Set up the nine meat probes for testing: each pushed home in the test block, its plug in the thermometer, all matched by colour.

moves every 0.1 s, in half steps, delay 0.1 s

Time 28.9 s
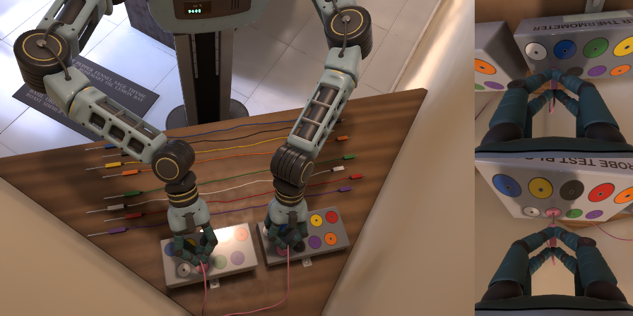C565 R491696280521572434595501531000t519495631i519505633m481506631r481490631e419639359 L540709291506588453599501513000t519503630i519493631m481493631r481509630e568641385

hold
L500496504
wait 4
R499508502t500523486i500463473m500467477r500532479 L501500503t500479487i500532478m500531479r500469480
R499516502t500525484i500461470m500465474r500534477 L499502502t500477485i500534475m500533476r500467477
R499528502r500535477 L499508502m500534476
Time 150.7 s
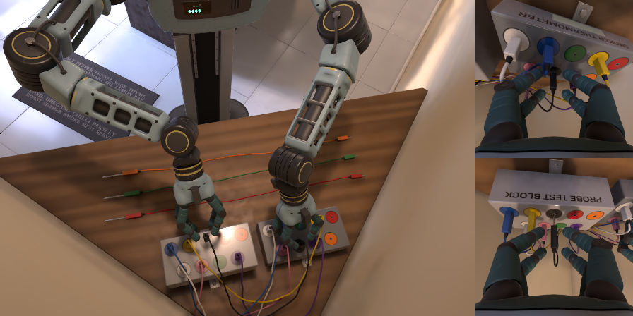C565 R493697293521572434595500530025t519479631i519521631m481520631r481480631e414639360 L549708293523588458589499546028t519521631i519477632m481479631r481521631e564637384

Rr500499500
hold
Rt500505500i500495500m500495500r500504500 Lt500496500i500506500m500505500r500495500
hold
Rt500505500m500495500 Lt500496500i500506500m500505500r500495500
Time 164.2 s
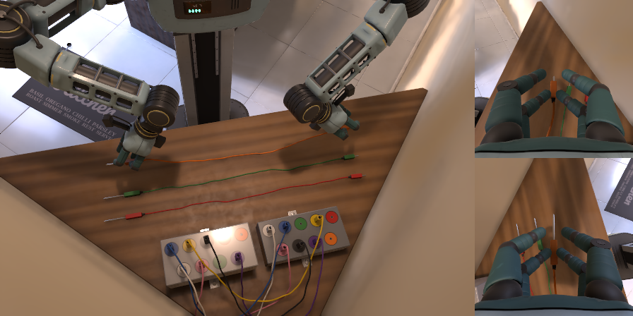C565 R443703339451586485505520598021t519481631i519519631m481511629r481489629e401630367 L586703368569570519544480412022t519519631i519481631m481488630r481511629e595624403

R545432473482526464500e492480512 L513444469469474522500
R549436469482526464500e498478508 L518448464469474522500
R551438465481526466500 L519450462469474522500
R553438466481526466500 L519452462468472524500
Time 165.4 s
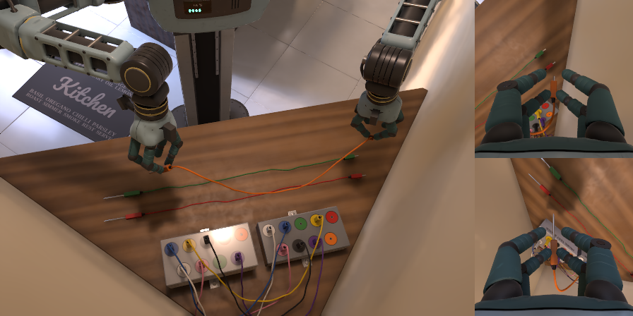C565 R470671322498594466563528573021t519481631i519519631m481511629r481489629e401622370 L592677349527596495588473460022t519519631i519481631m481488630r481511629e607620422

R527474478489512481500 L502480474483486512500
R513488488494506490500
hold
hold
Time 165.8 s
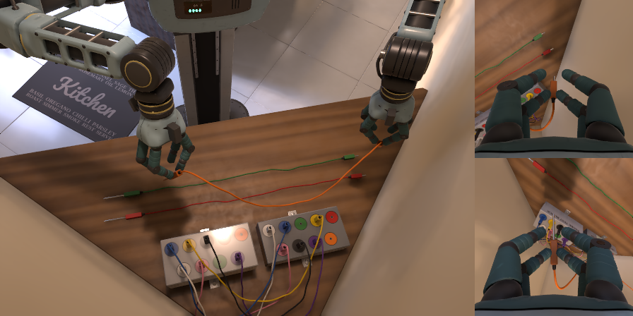C565 R476666317506591460572524565021t519481631i519519631m481511629r481489629e403622369 L593673343520597486593477472022t519519631i519481631m481488630r481511629e608621423

hold
R498498504 L499498502
L499498502
hold
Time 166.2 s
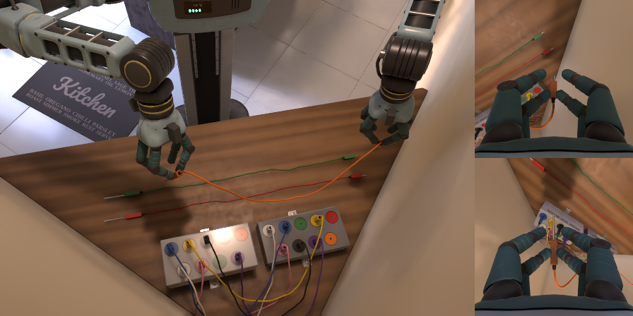C565 R476666317506591459572524565021t519481631i519519631m481511629r481489629e403622370 L593673343520597486593477472022t519519631i519481631m481488630r481511629e608621423

R496500503
hold
hold
hold
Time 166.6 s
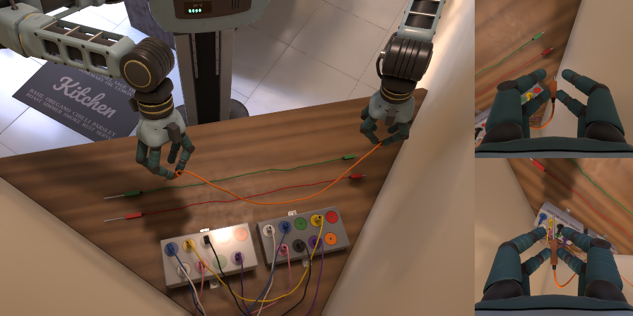C565 R476666317506591459572524565021t519481631i519519631m481511629r481489629e402622370 L593673343520597486593477472022t519519631i519481631m481488630r481511629e608621423

hold
hold
hold
R508496484496504494500 L491496482494496504500e490492488
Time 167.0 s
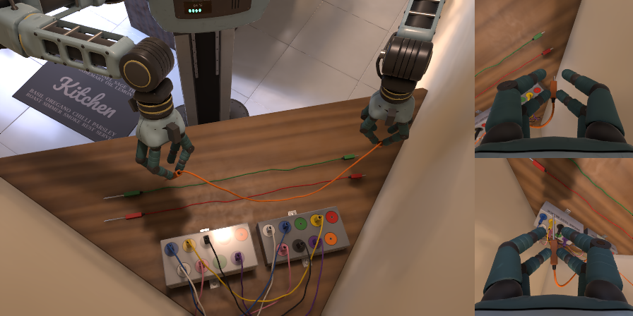C565 R476666317506591459572524565021t519481631i519519631m481511629r481489629e402622370 L593673343520597486593477472022t519519631i519481631m481488630r481511629e608621423

R520492465493510487500e517496493 L485494459487490509500
R529494443489514481500 L476496432482486513500
R531498428488516479500 L469500415481484515500
R536502415487516476500 L462502398479482516500
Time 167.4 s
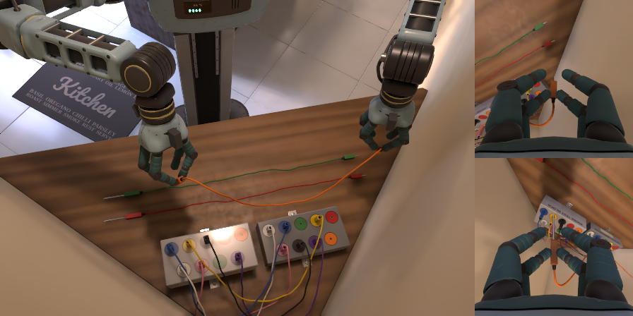C565 R479665312509590456576522561021t519481631i519519631m481511629r481489629e404621369 L591673337517597481595479477022t519519631i519481631m481488630r481511629e606620420

R538504407486518475500 L454502387476482517500
R540504402484520474500 L450504381474480516500
R541502400482520473500 L449504378473480518500
R546502400483520471500 L449504378473480518500
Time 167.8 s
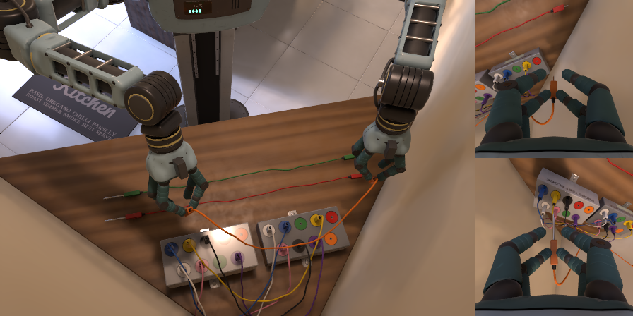C565 R485666296516585449585515551021t519481631i519519631m481511629r481489629e411624365 L584673319510595472598486489022t519519631i519481631m481488630r481511629e599621408

R551504403483518471500 L451504379473480518500
R571508417486518475500e586520476 L452508391476482517500
R594510437486514479500 L457514407478484513500
R617510467490512484500 L465532431484488510500
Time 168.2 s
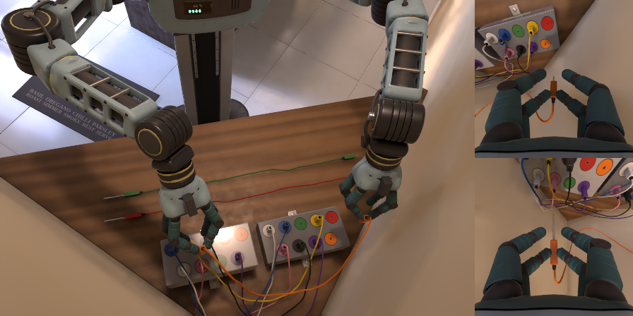C565 R494667279522577440591505541021t519481631i519519631m481511629r481489629e421628360 L575674298504592460600496502022t519519631i519481631m481488630r481511629e586626396

R624508497492508489500 L476550459487488507500
R599500543495506493500 L484556496492482503500
R561496584496506496500 L490550529496472500500
R517490618496506498500 L493528555498462499500
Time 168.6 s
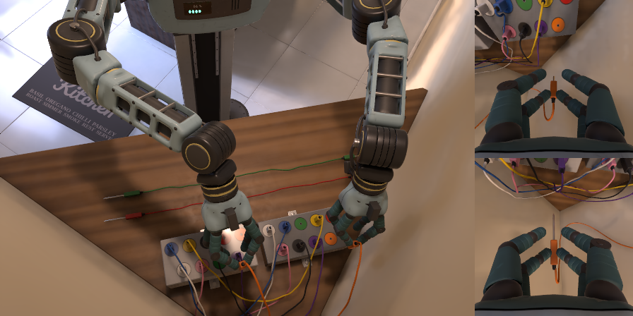C565 R513668276524573436594500535021t519481631i519519631m481511629r481489629e439630359 L570681288503589454599502510022t519519631i519481631m481488630r481511629e579631390

R487496628498508499500e446466509 L492514565498458499500e528466525
R478524607e454482506 L495526555500464500500e516478517
R480560575e470502501 L498554539500472500500
R489586539502502501500 L501578516
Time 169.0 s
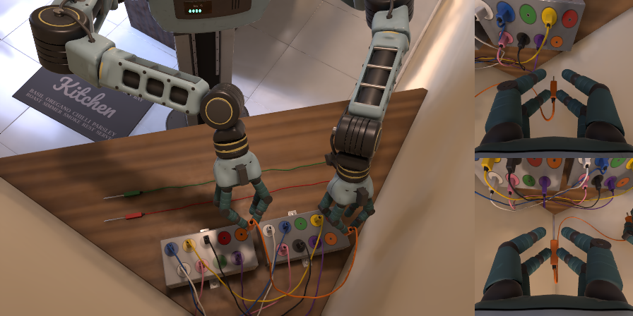C565 R514668295522571433595500531021t519481631i519519631m481511629r481489629e431624360 L569686297514588454595501532022t519519631i519481631m481488630r481511629e585626395

R497594514 L502584501502492501500
R500586500 L500576496
R501572498 L501564498
R497554501 L499548502
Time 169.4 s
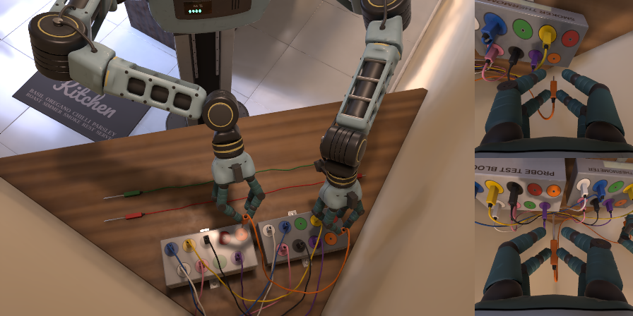C565 R514683299521572434595500530021t519481631i519519631m481511629r481489629e430629359 L570699298517588456592501539022t519519631i519481631m481488630r481511629e584631393

R499538502 L500534504
R499522502 L499520502
R500514500 L499514502
hold
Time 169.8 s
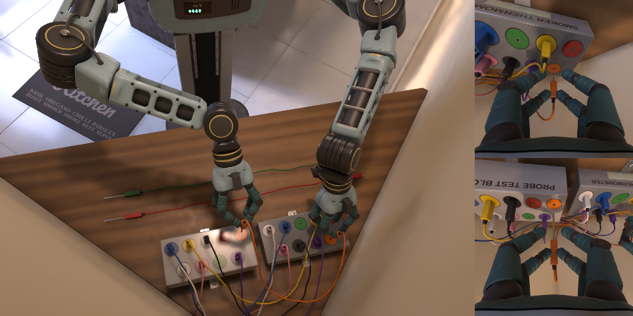C565 R513691299521572434595500530021t519481631i519519631m481511629r481489629e431633358 L570706298517588456592502539022t519519631i519481631m481488630r481511629e584634392

hold
hold
hold
R500510504e502522496 L498504504
R500520504e500532496 L498512504498500499500
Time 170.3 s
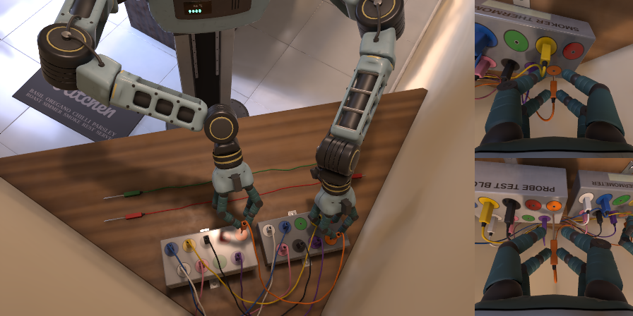C565 R514692298521572434595500530021t519481631i519519631m481511629r481489629e431634358 L570707298517588456592502539022t519519631i519481631m481488630r481511629e583635392

R500526504e500536496 L498518504
R499522502e499528497 L498518504
R499518502e504526497 L498514504
R499518502e501526498 L498510504
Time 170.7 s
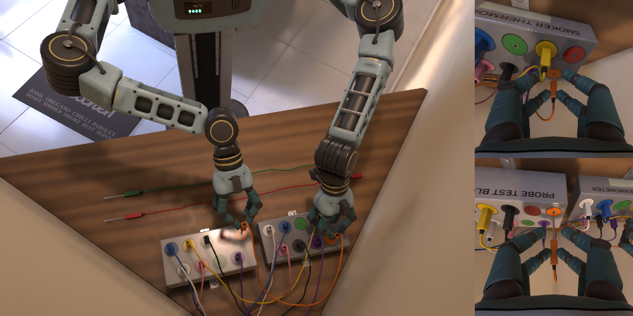C565 R514695299521572434595500530021t519481631i519519631m481511629r481489629e431638357 L570710298517588456592502539022t519519631i519481631m481488630r481511629e583636392

R499520502e501530498 L498510504
R499524502e501534498 L499510502
R499528502e503528499 L501512503
R499530502 L501512503
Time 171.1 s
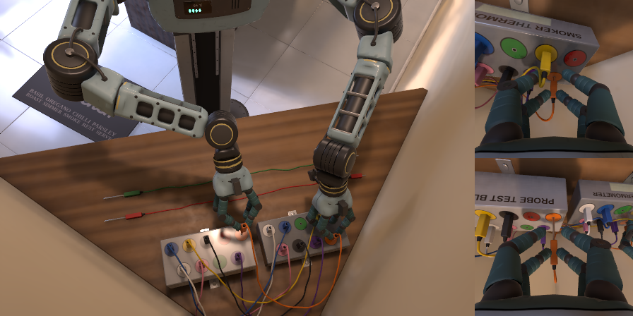C565 R514699299521572434595500531021t519481631i519519631m481511629r481489629e430643357 L569711298517588455592502539022t519519631i519481631m481488630r481510629e583636391

R499524502 L501512503
R499520502 L501514503
R500516500
hold
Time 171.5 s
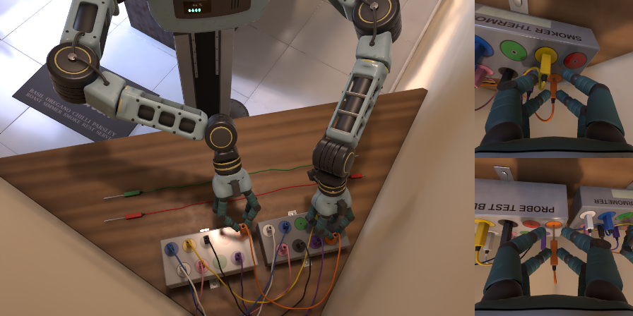C565 R514702299522571433595500530021t519481631i519519631m481511629r481489629e431646357 L569712299517588455592502539022t519519631i519481631m481488630r481510629e583637391

hold
hold
hold
Rm500486493r500514493 L502504501t500502500i500498500m500495500r500507501
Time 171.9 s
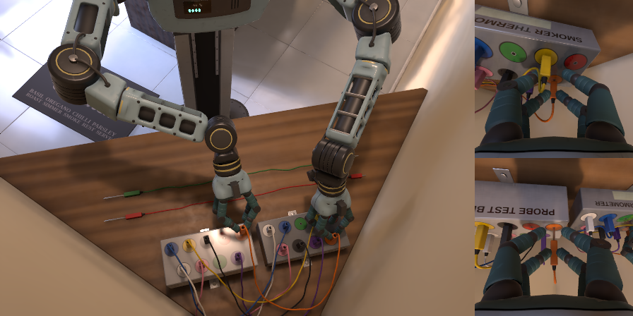C565 R514704299521571433595500530021t519481631i519519631m481511629r481489629e431646357 L569713298517588455592502539022t519519631i519481631m481488630r481510629e583637391

R500500500m500496498r500504498 L500502500i500497500m500488502r500514503
Rt500499500i500501500m500501500r500499500 L500500500i500497500m500487502r500516503
R499498502t500498500i500502500m500502500r500498500 L500494500m500491501r500510502
Li500498500m500498500r500501500
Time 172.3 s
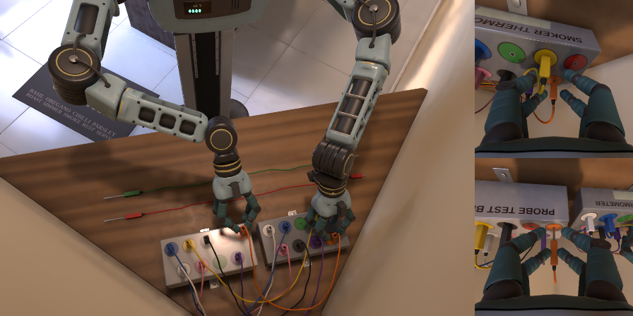C565 R514704298521572433595500530022t519481631i519519631m481513629r481488629e431646357 L569713298517588456592502539025t519521631i519479631m481480631r481521631e583638391

R498494504 Lm500501500
R499486502 L498488504i500501500m500502500
R500478500 L499484502501500498500i500501500r500498500
R500472500 L500478500
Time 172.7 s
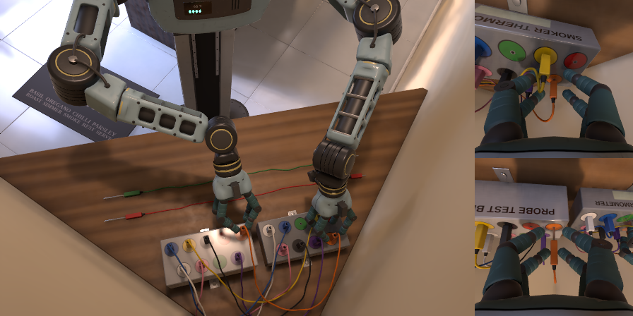C565 R514703299521572434595500531025t519479631i519520631m481514629r481486629e430646357 L570712298517588456592502539027t519521631i519478631m481478631r481522631e583637391

R500470500 L500478500
R500470500 L499484502
R500472500
R500480500
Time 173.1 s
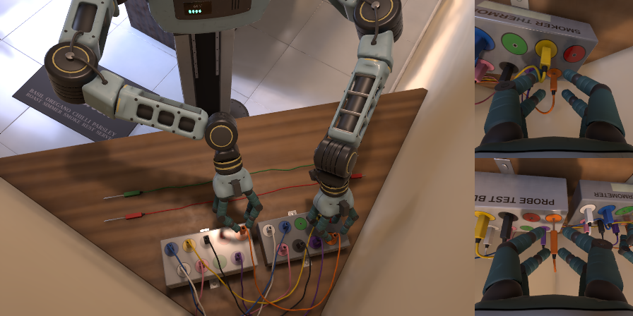C565 R514699298521572434595500530025t519479631i519520631m481514629r481486629e430644357 L570709298518588456592501539027t519521631i519478631m481479631r481521631e583636391

R499488502m500504501r500496501
Rm500505502r500494502
Rm500506502r500494502
hold
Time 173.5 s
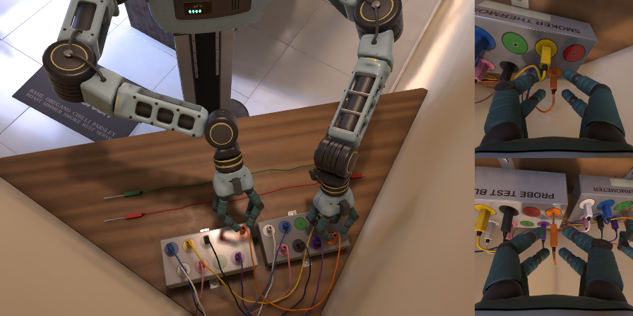C565 R514696298521572434595500530025t519479631i519520631m481516630r481484629e430643357 L570709298518588456592501539027t519521631i519478631m481479631r481521631e583636391

Rt500504500i500496500m500496500r500503501 Lt500496500i500505500m500505500r500495500
Rm500495500
Rt500504500i500496500 Lt500496500i500505500m500505500r500495500
Rt500504500i500496500m500496500r500505500 Lt500496500i500506500m500505500r500495500
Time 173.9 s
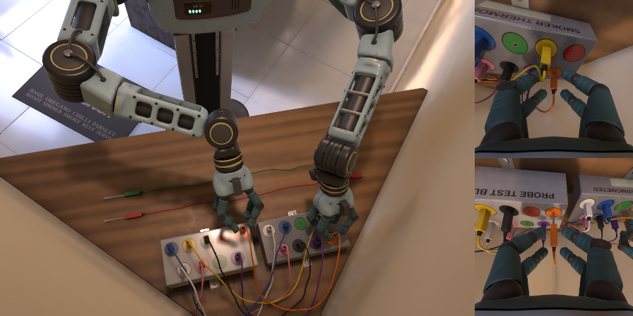C565 R514696298521572434595500530020t519482631i519518631m481516631r481483631e430643357 L570709298518588456592501539021t519518631i519481631m481482631r481518631e583636391

Rt500504500i500496500m500496500r500505500 Lt500496500i500506500m500505500r500495500
Rt500504500i500496500m500496500r500505500 Lt500496500i500506500m500505500r500495500
Rt500504500i500496500m500496500r500505500 Lt500496500i500506499m500505500r500495500
Rt500504500i500496500m500496500r500505500 Lt500496500i500507499m500505500r500495500
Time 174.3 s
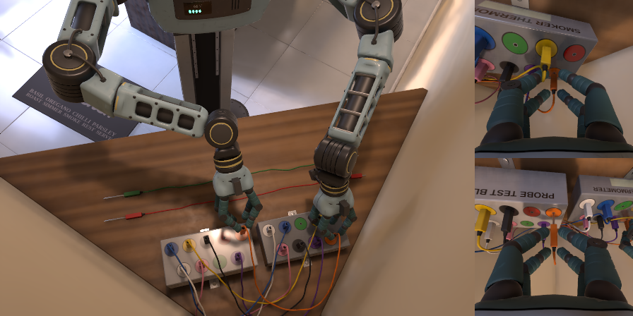C565 R514696298521572434595500530011t519487631i519514631m481512631r481488631e430643357 L570709298518588456592501539011t519514631i519486632m481487631r481513631e583636391

Rt500505500i500496500m500496500r500505500 Lt500496500i500506499m500505500r500495500
Rt500505500i500496500m500495500r500501500 Lt500496500i500506500m500501500r500497500
Rt500505500i500496500m500501500r500500499 Lt500496501i500506500r500500499
Rt500505500i500496500m500501499r500500499 Lt500496500i500506499m500500499r500500499
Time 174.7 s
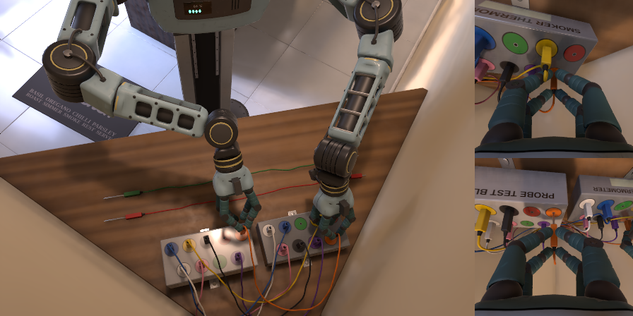C565 R514696298521572434595500530001t519492631i519509631m481509632r481491632e430643357 L569709298518588456592501539001t519509631i519491631m481490632r481509632e583636391

Rt500505500i500495500 Lt500495500i500507499
Rt500505500i500495500 Lt500494500i500507499
Rt500505499i500493499 Lt500497499i500504498m500502499r500498499
Ri500492499 Lt500492496i500513494m500510496r500490496
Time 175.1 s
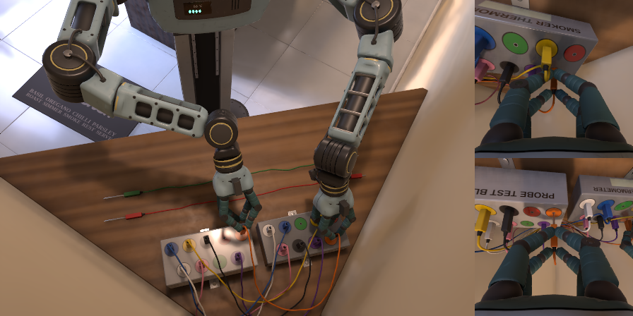C565 R514696298521572434595500530000t519495632i519508632m481510631r481491631e430643357 L569709298518588456592501539000t519506632i519493633m481490631r481510631e583636391

Rt500507496i500490495m500493497r500507497 Lt500486492i500523487m500521491r500479491
Rt500514492i500480488m500483492r500517491 Lt500480488i500532479m500529483r500471483
Rt500521487i500470480m500474485r500527484 Lt500479488i500533478m500530482r500470482
Rt500524485i500465475m500469480r500531479 Lt500478486i500536474m500533478r500468478
R499506502t500525484i500463473m500467478r500533477 L499500502t500476485i500538472m500535476r500466476
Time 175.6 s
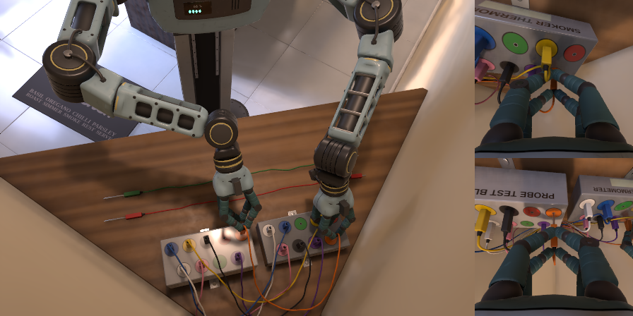C565 R514696298521572434595500530000t519497631i519507632m481509630r481493630e430643357 L570709298518588456592501539000t519503631i519494632m481492631r481508631e583636391

R499516502i500463472m500467477r500533476 L499504502t500476484i500538471m500535475r500465475
R499526502t500525483 L499508502
R499536502 L499514502
R501544498e512514499 L500520500
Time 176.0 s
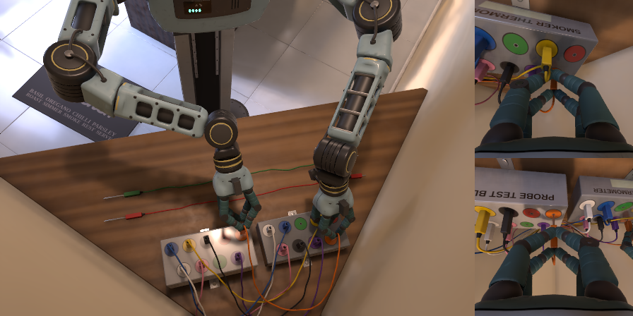C565 R514697298522571433595500531000t519498631i519507632m481508630r481493630e430644357 L569709298518588456592501539000t519503630i519494632m481492631r481508631e582636391

R500552496i500462472 L501526498
R503546495 L502530496
R502536496 L501532498503500499500
R502526496
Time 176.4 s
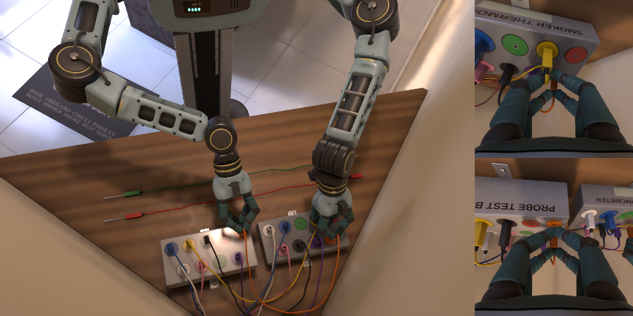C565 R514703298522571433595500530000t519498631i519507632m481508630r481493630e431646357 L569710298518587455592501539000t519503630i519494632m481492631r481508631e582637391

R501520498
hold
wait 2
R501512498t500521487i500466476m500471481r500530480 L500514500t500480487i500535475m500532479r500469479
R501506498t500506495i500483489m500486492r500514492 L500508500t500494495i500517489m500516491r500485491
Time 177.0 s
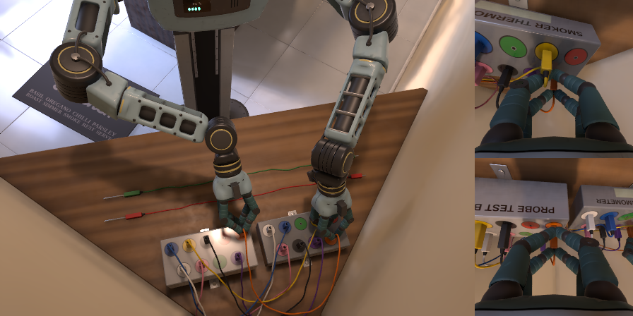C565 R514704298522570432595500530000t519498631i519507632m481508630r481493630e432647357 L569711298519587454592500539000t519503630i519494632m481492631r481508631e581638390

R502502496t500488499i500505497m500505499r500494499 L500502500t500512500i500494497m500495499r500505499
R500496500t500482500i500514499m500513501r500487501 L499494502t500517501i500485499m500487501r500513501
R497484510504500502500m500514502r500485502 L497480510504502500500i500482500m500485501r500514501
R491468527504498504500m500512502r500488502 L493460519505504498500i500487501m500487501r500514501
